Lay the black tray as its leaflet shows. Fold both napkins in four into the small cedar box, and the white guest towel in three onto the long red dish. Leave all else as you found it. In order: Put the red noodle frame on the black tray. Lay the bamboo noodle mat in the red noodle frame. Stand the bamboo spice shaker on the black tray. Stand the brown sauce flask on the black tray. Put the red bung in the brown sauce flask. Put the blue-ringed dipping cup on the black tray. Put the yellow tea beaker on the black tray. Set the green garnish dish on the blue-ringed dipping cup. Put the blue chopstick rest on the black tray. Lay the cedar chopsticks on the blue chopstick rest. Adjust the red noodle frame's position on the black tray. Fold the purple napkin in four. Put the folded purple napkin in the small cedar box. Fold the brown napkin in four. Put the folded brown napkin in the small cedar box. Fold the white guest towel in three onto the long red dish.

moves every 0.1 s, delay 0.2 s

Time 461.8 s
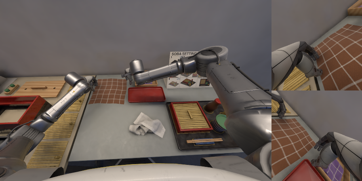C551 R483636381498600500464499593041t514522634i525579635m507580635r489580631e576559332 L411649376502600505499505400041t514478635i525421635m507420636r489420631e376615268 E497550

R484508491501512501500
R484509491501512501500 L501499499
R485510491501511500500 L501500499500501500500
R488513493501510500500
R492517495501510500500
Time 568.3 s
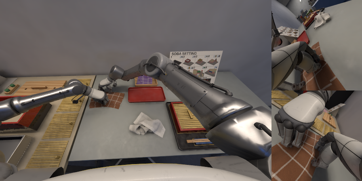C551 R436656368497600496400497501041t514522634i525579635m506579635r489581632e524564328 L436656343503599514400503502000t517459634i525443635m507441636r489446631e358580274 E497550

Rt501504500i500497500m500496500r500496500
Rt501507500i500493500m500493500r500492500
Rt502510500i500490500m500490500r500490500
Rt502511500i500489500m500490500r500489499
Rt502510500i500489500m500489500
Rt501509500i500495500m500494500r500494500
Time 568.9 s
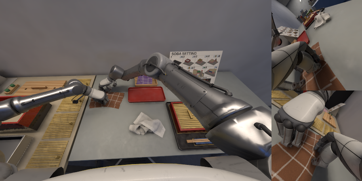C551 R436656368498600496400498501028t515528634i525572636m506572636r489573632e523564328 L436656343503599514400503502000t517459634i525443635m507441635r489446631e358580274 E497550

Rt500503500i500496500m500496500r500496500
R501503498t501504500r500496500
Rt501510496i499492497m500495498r500494500
Rt502522492i498486495m500492497r500493500
R501503498t502523491i498486495m500492497r500494500
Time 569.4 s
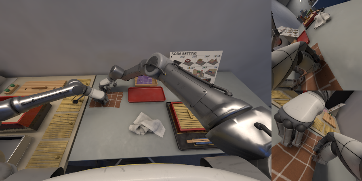C551 R436656368497600496400497501009t516537634i525562636m506562636r489563631e523564328 L436656343503599514400503502000t517459634i525443635m507441635r489446631e358580274 E497550

R501503498t502520492i498489496
Rt501518493i498490496
Rt501514495i499493497m499496498r500499500
Rt500509497i499495498m499497499
Rt500506498i499496499m500498500r500499500
Rt500504499i500498499
Rt500502500i500499500m500499500
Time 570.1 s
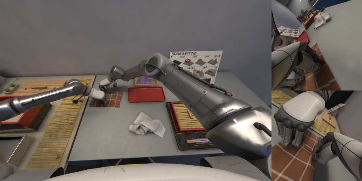C551 R436656368497600496400497501000t517542633i524558635m507558635r489554631e524564328 L436656343503599514400503502000t517459634i525443635m507441635r489446631e358580274 E497550

Rt500501500
Rt500503499 Lt500498499
Rt500508497i499495498m500497499 Lt500494498i499503499m500502499
Rt501512496i499493497 Lt501489496i499505498m499503498
Rt501512496 Lt501487496i499506498m499504498
Rt501512496m500496499 Lt501487496
Rt501511496 Lt501488496
Rt501511496 Lt501488496r500501500
Rt501512496 Lt501488496i498507498
Rt501512497 Lt501488496
Rt501512497 Lt501487496
Rt501512496r500499500 Lt501487495
Rt501512495 Lt501486495i499507497
R501501498t501512495i498492497m499495498 L500502499t501486495
R501499497t501512496 L500500499t501486495
R502496497t501512496 L500496499t501487495
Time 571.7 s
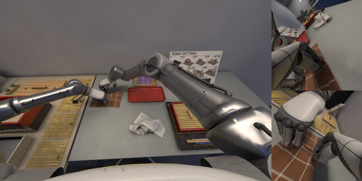C551 R436656368497600496400497501000t517542633i525558635m507558635r489553631e524564328 L436656343503599514400503502000t517458634i525443635m506443635r489447631e358580274 E497550

R502492498t501512496 L501492499t501487495
R502488498t501512496 L502489499t501489497i499506498
R501487497t501512496 L501488498t500493498i499504499m500502500
R501488498t501512496 L501488499t500495499i499503499m500501500
R501489498t501512496 L501489499r500501500
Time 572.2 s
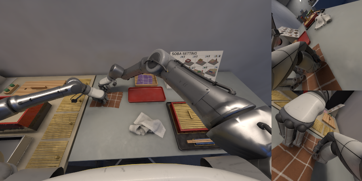C551 R436653367497600496400497501000t517542634i524558635m506558635r489553631e525560328 L436652342503599514400503502000t517457634i525443635m506443635r489447631e357578273 E497550

R502489499t501512496 L501490499t500494498m500502499
R502491499t501512496 L501491499t500494498i499504499
R501493498t501512496 L501492499t500494498
R501494498t501512496 L501494499t500494498
Rt501512496 Lt500494498
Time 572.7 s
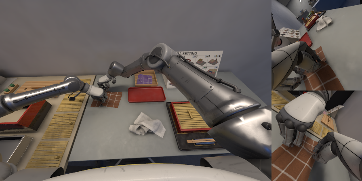C551 R436648367497600496400497501000t517542634i524558635m506558635r489553631e526555329 L436647342503599514400503502000t517458634i525443636m506443635r489448631e356575273 E497550

Rt501512496
Rt501512496
Rt501512496
Rt501512496 L501498499
R501496499501500500500t501512496 L501496499
R501493499502500500500t501512496 L501493499
R502489498503501500500t501512495 L502490499501500500500
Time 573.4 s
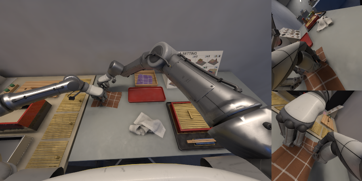C551 R436647367497600496400497501000t517542634i524558635m506558635r489553631e526554330 L436646342503599514400503502000t517458634i525443636m506443635r489448631e356575273 E497550

R503485498503501499500t501512495 L502486499501501501500
R504482499504502499500t501512496 L502483500501501501500
R504481498505503499500t501512496 L502481500501502501500
R505480498505503499500t501513496 L502481499501503501500
R505481499504503499500t501513496 L502481499502503501500
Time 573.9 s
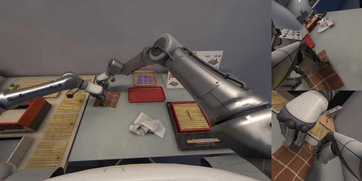C551 R437641367498600501400498503000t517542633i524557635m506558635r489553631e528546330 L436640342502599515400502503000t517458634i525443636m506443635r489448631e355572273 E497550

R505482499504504499500t501513496 L503482499502503501500
R506482498505504499500t501512495 L503482500501504500500
R507482498505504499500t501512495 L503482500501505500500
R507482498504505499500t501512495 L503483499501506500500
R508483498504506499500t501513496 L503483499502506500500
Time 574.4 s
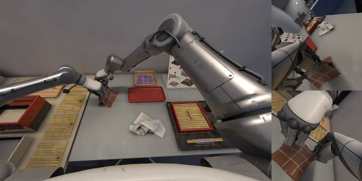C551 R439631367500599511400499510000t517542634i524558635m506558635r489553631e530533330 L437631343502598518400501509000t517458634i525443636m506443635r489448631e355567274 E497550

R509483498504507499500t501513496 L503483500502507500500
R511484498504508499500t501513496 L504484500501508500500
R511485498504509499500t501513495 L504486500501508500500e504493509
R512488498504509498500t501512495 L504487501502509500500
R512489497503509498500t501512495 L504489500502509500500
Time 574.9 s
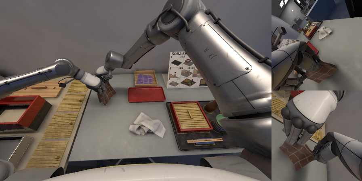C551 R444622367504598518402500522000t517542634i524558635m506558635r489553631e531519327 L438622343505598520402500522000t517458634i525443636m506443635r489448631e355564276 E497550

R512491497503509499500t501513496 L506490500501509499500
R513492497503509499500t501513496 L506491501501509499500
R515493498503510498500t501513496 L507493502501510500500
R515493497503510498500t501513495 L508494501501510500500
R514495497503509498500t501513495 L507495501501509500500
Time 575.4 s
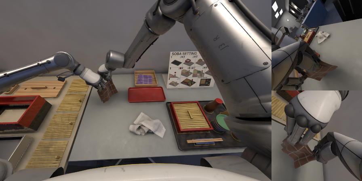C551 R450617367509597523408500539000t517542634i524558635m506558635r489553631e528507321 L440616344510597522408501538000t517458634i525443636m506443635r489448631e357562280 E497550

R512496498502508499500t501512495 L507496501501508500500
R509497498501506499500t501512496 L505497501501505500500
R507498498501503499500t501513496e498499499 L504498500501503500500
R504499499501502499500t501513496
Rt501513495 L502499499500501500500
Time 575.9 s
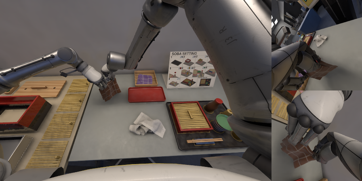C551 R456614366515596525415500553000t517542634i524557635m506558635r489553631e524499316 L444614345514597522415500552000t517458634i525443636m506443635r489448631e360563285 E497550

R501499499t501512495 L501499499
Rt501512495
Rt501513496
Rt501513496
Rt501513496
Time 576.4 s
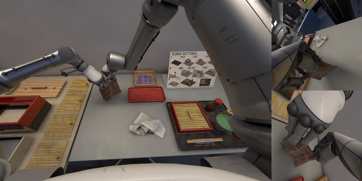C551 R457614366516595525416500554000t517542633i524557635m506558635r489553631e524499316 L444614345514597522416500554000t517458634i525443636m506443635r489448631e361563286 E497550

Rt501513495
Rt501512495
Rt501512495e507507506
Rt501513496e516512512
Rt501513496e522516516
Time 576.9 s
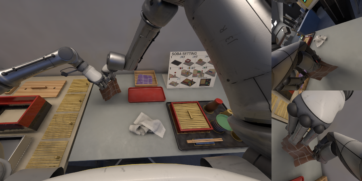C551 R457614366516595525416500554000t517542634i524557635m506558635r489553631e524499316 L444614345514597522416500554000t517458634i525443636m506443635r489448631e361563286 E497550

R501499499t501513496e526521519
Rt501513495e528526520
Rt501512495e530531520
Rt501512495e531537520
Rt501513496e531542518
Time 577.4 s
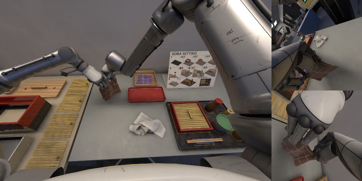C551 R457614366516596525416500554000t517542634i524558635m506558635r489553631e536507324 L444614345514597522416500554000t517458634i525443636m506443635r489448631e361563285 E497550

Rt501513496e530547516
Rt501513496e527555514
Rt501513495e525560511
Rt501512495e519561507
Rt501512495e510545503
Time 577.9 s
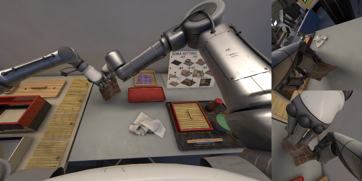C551 R457614366516596524416501554000t517542634i524558635m506558635r489553631e553530333 L444614345514597522416500554000t517458634i525443636m506443635r489448631e361563285 E497550

R501500499t501513496
Rt501513496
Rt501513496
Rt501512495
Rt501512495
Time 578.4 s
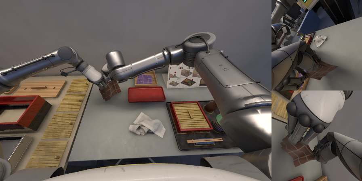C551 R457614366516596525416500554000t517542634i524557635m506558635r489553631e558547334 L444614345514597522416500554000t517458634i525443636m506443635r489448631e361563285 E497550

R502499500500499501500t501512496 L503499500500499500500
R504499501t501513496 L505499501
R507499503500498500500t501513496 L509499502500498500500
R510499506499496499500t501513496 L513499504499496500500
R513499509499494500500t501512495 L517499506499495500500
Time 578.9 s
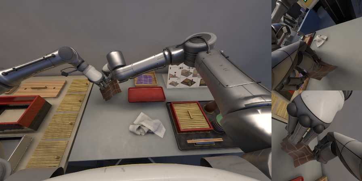C551 R458614367516596525416500554000t517542634i524557635m506558635r489553631e559548334 L445614346514597522415500553000t517458634i525443636m506443635r489448631e361563286 E497550

R516498512499493500500t501512495 L521499509499494499500
R517499514499493500500t501512495 L522498511499493499500
R516499515499493500500t501513496 L521498511499493500500t501492497i499505498
R515499514498493499500t501513496 L521499512499493499500t501491497m500502499
R514498514498494499500t501513496 L520499512499493499500t501489497i499506498m500503499e514501515
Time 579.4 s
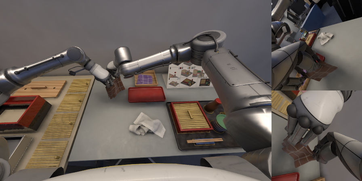C551 R464614372514596525410501544000t517542633i524557635m506558635r489553631e566545334 L453614350513597521410502544000t517458634i525443636m506443635r489448631e366565292 E497550

R513498515499494500500t501513495 L519499512499493499500t501488496i499507497
R513498516499493500500t501513495 L519498513499493499500t501487496i499508497
R513499516499493500500t501513495 L519499514499493499500t501486495i498509497m500504498r500501500
R512499516499494499500t501513496 L517499514499493500500t501486495
R511499516499494499500t501513496 L516499515499493500500t501486495
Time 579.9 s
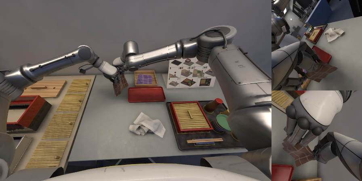C551 R471614381512596524405504532000t517542634i524558635m506558635r489553631e570541333 L464614358511598519405505532000t517457634i525443635m506443635r489448631e373566299 E497550

R510499517499494499500t501513496 L515499516499493499500t501485495
R509499518499493499500t501512495r500499500e491497501 L514499516499493499500t501485495
R508499519499493500500t501512495e489500502 L514499517499493500500t501485494
R507499519499493500500t501512495e488508503 L513499518499494500500t501485494m500504498
R507500520500494499500t501513496 L513500520500493499500t501485494
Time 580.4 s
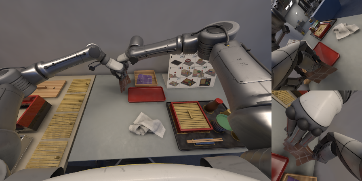C551 R476614391510597523402506519000t517542634i524558635m506558635r489553631e569538333 L472614367510598517402506519000t517457634i525443636m506444635r489449631e380567305 E497550

R507500520500494499500t501513496 L512501520500493499500t501485495
R507500520499494499500t501513496 L512500520499494499500t501485495
R508500520500494499500t501513495 L512500520499494500500t501485495
R508501519500495499500t501513495 L513501519500495500500t501485495
R510500519500496499500t501513495 L513501518501496499500t501485494
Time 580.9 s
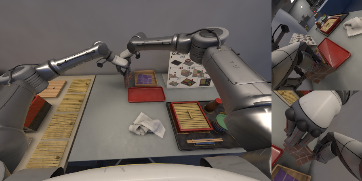C551 R480615403508597522401507507000t517542634i524558635m506558635r489552631e564544334 L478615378509598515401508507000t517458634i525443636m507444635r489449631e389568311 E497550

R511502518500497499500t501513495 L514501518501496499500t501485494
R511503516501498499500t501513495 L513502516501497499500t501485494
R511503513501498498500t501513495 L512504514501498499500t501485495
R509503510t501513496 L510504511501498499500t501485495
R506503506t501513496 L507502507t501485495
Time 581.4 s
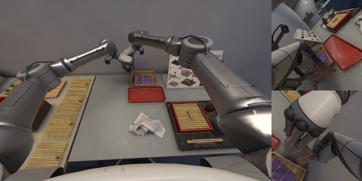C551 R485616414508597522400508500000t517542634i524558635m506558635r489552631e555550334 L485616389509598515400509499000t517458634i525443636m507444635r489449631e400569317 E497550

R504501502t501513495 L505500503t501485494
R503499499t501513495 Lt501487496i499508497m500504499
Rt501512495 Lt501492498i499506498m500502500
Rt501513495 L500499498t501493498i499505498
Rt501513496 Lt501492498
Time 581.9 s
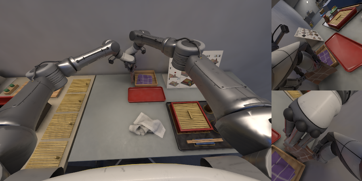C551 R487618418509597522400510498000t517542634i524558635m506558635r489552631e550553334 L489618393509598516401510498000t517458634i525443636m507444635r489449631e405570318 E497550

Rt501513496 Lt501492498m500503499
Rt501513495
R500498496500499500500t501513495 L500499498i499506498
Rt501513495 Lt501492497
R501498496t501513496 Lt501492497
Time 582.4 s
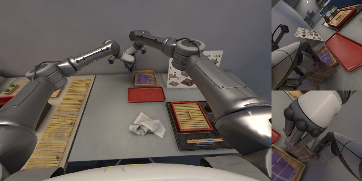C551 R488618418509597522400510499000t517542634i524558635m506558635r489552631e550553334 L489618393509598516401510498000t517457635i525443636m507443636r489449631e404570318 E497550

Rt501513496 Lt501492497
Rt501513495
Rt501512495
Rt501512495 Lt501491498
Rt501513496 Lt501491498
